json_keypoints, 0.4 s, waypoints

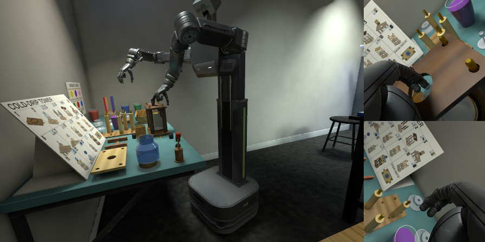R 532 -301 1057, 0 0 -100, 97 26 0, 57, tips 12 4 104, 20 74 105, 5 74 105, -9 34 55, -18 33 50. L 410 -69 907, 1 0 -100, -96 27 -1, 70, tips 13 2 105, 20 -81 105, 6 -81 105, -9 -34 54, -18 -33 49. Base. Camera 803 832 1032, -49 -84 -24, -85 52 -7
{"right": {"points": [532.7, -301.2, 1176.8, 495.0, -310.6, 1056.9, 569.4, -290.9, 1056.7], "thumb": [12.3, 4.2, 104.1], "index": [19.7, 73.6, 105.5], "middle": [4.8, 73.9, 104.8], "ring": [-8.6, 34.2, 55.1], "little": [-18.2, 33.2, 49.7]}, "left": {"points": [409.4, -68.2, 1026.7, 366.6, -56.7, 906.4, 453.6, -80.9, 907.0], "thumb": [12.9, 2.1, 104.7], "index": [19.8, -80.7, 105.4], "middle": [5.6, -80.9, 105.0], "ring": [-8.5, -34.1, 54.4], "little": [-17.9, -33.1, 49.5]}, "base": [0.0, 0.0, 0.000]}

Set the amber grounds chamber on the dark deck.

{"right": {"points": [532.6, -301.2, 1176.9, 494.9, -310.6, 1057.0, 569.2, -291.0, 1056.8], "thumb": [12.6, 4.0, 104.1], "index": [19.6, 73.8, 105.5], "middle": [4.7, 73.9, 104.8], "ring": [-8.7, 34.4, 55.2], "little": [-17.5, 33.3, 49.0]}, "left": {"points": [432.3, -61.1, 1080.0, 390.7, -45.8, 959.7, 475.0, -77.5, 960.2], "thumb": [13.0, 2.0, 104.7], "index": [19.7, -80.3, 105.4], "middle": [5.5, -81.1, 105.0], "ring": [-8.5, -34.2, 54.8], "little": [-17.7, -33.1, 49.7]}, "base": [-0.2, 0.0, 0.000]}
